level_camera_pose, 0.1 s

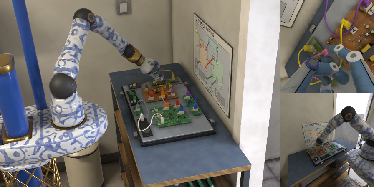R 55 960 1888, 69 71 12, -67 70 -25, 17, tips 0 28 102, 11 3 148, -10 1 147. Base. Camera 1053, -3 49 87, 100 6 0
R514740722569571512433570475017t500500500i500500500m500500500 B500500500

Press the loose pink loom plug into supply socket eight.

R514742719569571511433570473002i489498495m511499495
